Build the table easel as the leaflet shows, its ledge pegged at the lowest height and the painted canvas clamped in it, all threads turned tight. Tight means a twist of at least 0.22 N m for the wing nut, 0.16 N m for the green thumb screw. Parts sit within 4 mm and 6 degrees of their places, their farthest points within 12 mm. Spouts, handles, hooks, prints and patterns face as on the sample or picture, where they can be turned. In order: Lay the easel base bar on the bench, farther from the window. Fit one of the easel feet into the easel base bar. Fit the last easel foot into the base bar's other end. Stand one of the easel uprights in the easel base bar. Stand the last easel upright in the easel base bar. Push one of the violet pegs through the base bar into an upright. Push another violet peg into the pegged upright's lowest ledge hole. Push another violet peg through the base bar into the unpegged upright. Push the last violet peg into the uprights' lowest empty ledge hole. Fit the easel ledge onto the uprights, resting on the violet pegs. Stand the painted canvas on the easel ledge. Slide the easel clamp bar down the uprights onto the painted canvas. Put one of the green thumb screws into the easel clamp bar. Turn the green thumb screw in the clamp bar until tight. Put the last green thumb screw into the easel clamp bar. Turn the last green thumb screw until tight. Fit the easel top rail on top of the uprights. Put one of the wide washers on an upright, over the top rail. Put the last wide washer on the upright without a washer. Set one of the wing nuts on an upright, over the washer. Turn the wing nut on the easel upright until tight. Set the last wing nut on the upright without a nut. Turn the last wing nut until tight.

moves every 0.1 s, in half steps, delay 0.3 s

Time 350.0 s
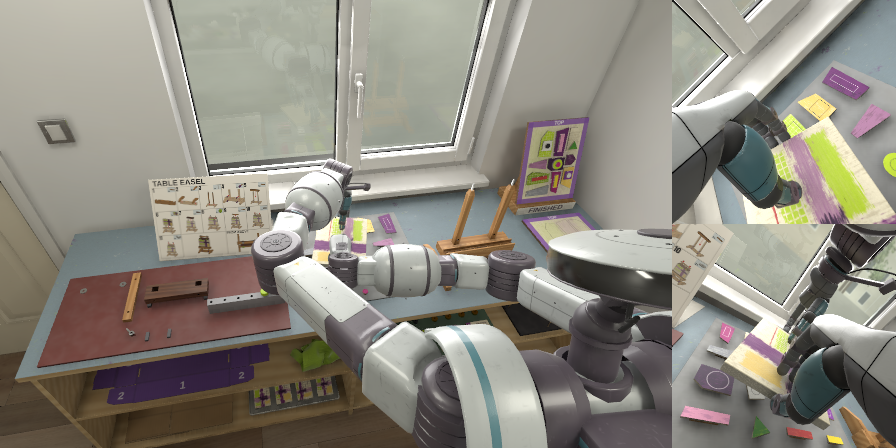C541 R503744482504592539504461592030t521532653i530583655m506583655e614702431 L506741530500598480494480402061t521483653i534402655m509402654e466669409

R598498497526484486500e602484521 L561464465522484487500
R598496497527484484500m500500499e601478519 L560466460523482485500
R598492497527484484500t501520495e599470516 L561464458523482483500
R599490495527484484500e600466514 L561468456521484483500i499511498
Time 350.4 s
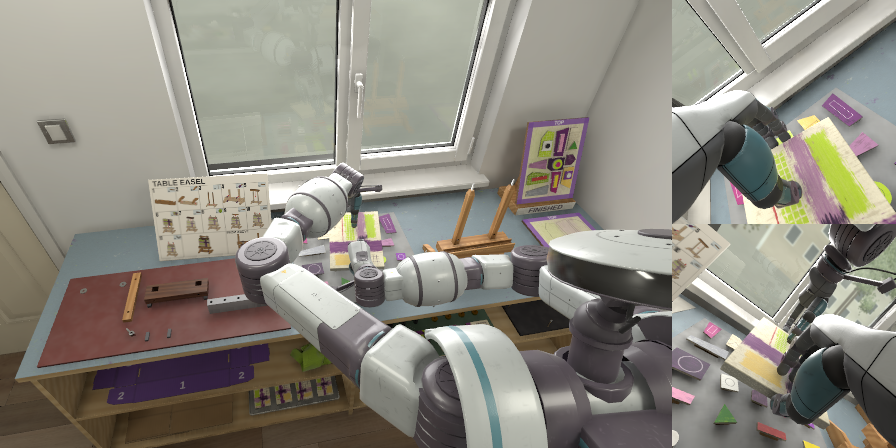C541 R520744480505584554491447584030t521533653i530583655m506583655e631701435 L517733527509600496504495400060t521483653i534402655m509402654e459669402

R599488495527484484500e598464512 L566468455521484483500
R598486497526484482500m500500501e597460507 L566470454521484483500
R598482497526484482500e596456505 L566470454522484481500m500510499
R596480497526484482500e595450501 L565472451520484480500
